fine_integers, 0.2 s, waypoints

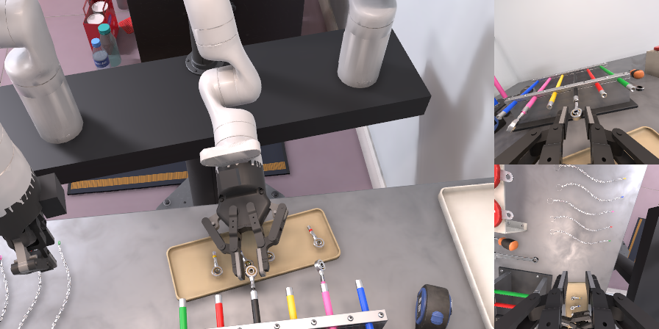R 494 -289 1016, 0 0 -100, -100 -6 0, 27. L 519 -30 896, 98 -12 -14, -15 -96 -22, 25. Camera 835 -104 1609, -56 13 -82, 23 97 -1
49410,-28872,101594,-22860,21527,19,2698,51868,-2974,89622,-22897,4031,-20067,2489

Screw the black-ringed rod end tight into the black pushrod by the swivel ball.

49426,-28849,101600,-22772,21635,35,2698,51953,-3092,89679,-26307,-3246,-22223,2490
